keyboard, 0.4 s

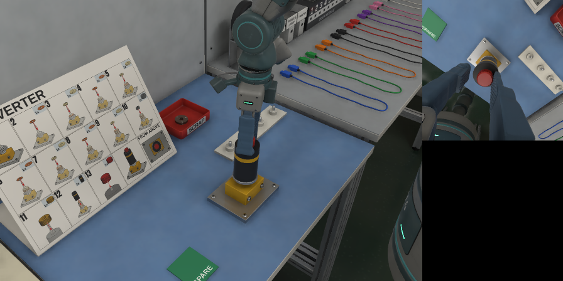R 86 578 720, 0 100 0, 24 0 97, 44. Base. Camera 748, 0 64 77, 100 -1 0

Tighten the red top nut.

> a3 r1 w2 q12
